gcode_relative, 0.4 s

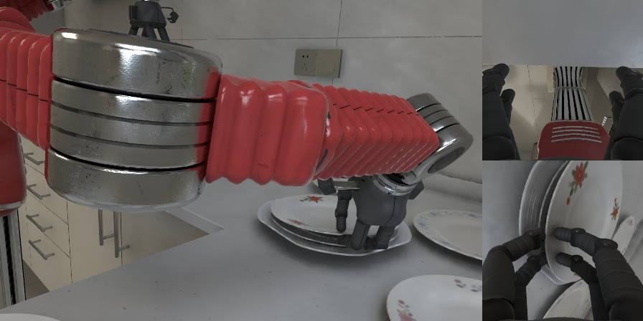R 463 -545 876, 42 50 -75, 49 58 66, 2, tips 19 -21 146, 18 -3 141, -18 -2 141, -18 -20 146. L 467 67 1111, 0 0 -100, 0 -100 0, 126, tips 18 74 147, 18 -74 147, -18 -74 147, -18 74 147. Camera -79 -808 1120, 70 67 -24, 70 -71 5

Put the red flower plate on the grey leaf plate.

T1 G91 G1 X-6.1 Y-6.5 Z-1.9 A-5.8 B4.5 C-0.2 S25.7
T1 M100 (thumb) 0.0 -9.2 0.3
T1 M100 (index) 0.0 22.2 4.4
T1 M100 (middle) 0.0 22.8 4.4
T1 M100 (ring) 0.0 -7.4 0.9
